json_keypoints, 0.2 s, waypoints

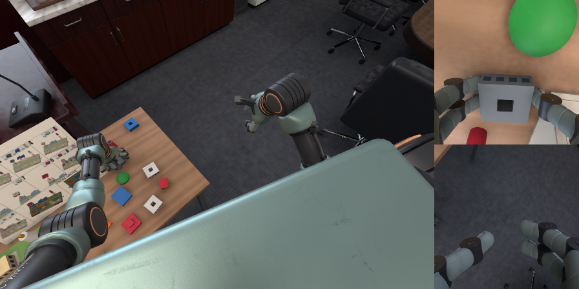R 424 -267 304, 45 0 -89, 77 -50 39, 27, tips 0 -23 145, 12 22 146, -12 22 146. L 586 259 19, 16 7 -98, -43 90 0, 48, tips 0 32 145, 12 -33 146, -12 -33 146. Base. Camera 112 -25 830, 43 -18 -89, -38 -92 0
{"right": {"points": [369.8, -267.2, 411.0, 406.2, -255.1, 294.8, 442.5, -278.9, 313.4], "thumb": [0.0, -22.5, 144.8], "index": [11.5, 21.8, 146.3], "middle": [-11.5, 21.8, 146.4]}, "left": {"points": [566.4, 250.1, 136.9, 571.1, 289.5, 18.7, 600.4, 227.9, 19.0], "thumb": [0.0, 32.0, 145.0], "index": [11.5, -33.4, 146.2], "middle": [-11.5, -33.3, 146.4]}, "base": [0.0, 0.0, 0.000]}

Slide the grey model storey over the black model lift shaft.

{"right": {"points": [369.7, -267.1, 411.2, 406.2, -254.6, 295.1, 442.5, -278.4, 313.5], "thumb": [0.0, -22.6, 144.8], "index": [11.5, 20.9, 146.2], "middle": [-11.5, 21.9, 146.4]}, "left": {"points": [566.4, 251.0, 139.4, 573.6, 283.5, 21.1, 596.4, 234.9, 21.2], "thumb": [0.0, 16.5, 141.5], "index": [11.5, -19.9, 143.7], "middle": [-11.5, -19.8, 143.9]}, "base": [-0.2, 0.1, 0.000]}
